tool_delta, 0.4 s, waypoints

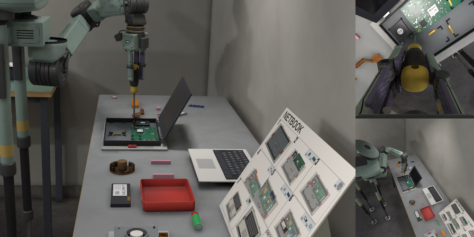R -137 386 1883, 0 100 0, -54 0 -84, 31. Base. Camera 592, 1 28 96, 100 -4 0

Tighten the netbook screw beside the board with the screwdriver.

R504506500500500427491 B500500500
